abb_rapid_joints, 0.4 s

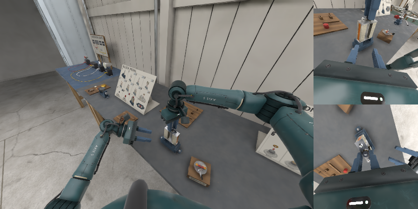R joints 82 38 -85 105 -96 91 -135, 443 -137 146, 0 1 -100, -37 93 1, 22. L joints 24 7 -18 83 -98 85 -75, 452 -20 91, -12 -93 -34, -99 14 -2, 40. Torso joints 447. Base. Camera 115 -12 549, 79 -11 -60, -14 -99 0
T_ROB_R: MoveAbsJ [82.2,38.1,-85.2,104.6,-95.7,91.2,-135.4], vmax, fine, tool0;
T_ROB_R: g_MoveTo 21.5;
T_ROB_L: MoveAbsJ [24.1,6.6,-18.1,82.7,-98.0,85.3,-75.0], vmax, fine, tool0;
T_ROB_L: g_MoveTo 40.2;
Set_torso [446.9];
Set_base [0.0,0.0,0.0];

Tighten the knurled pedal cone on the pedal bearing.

T_ROB_R: g_MoveTo 0.0;
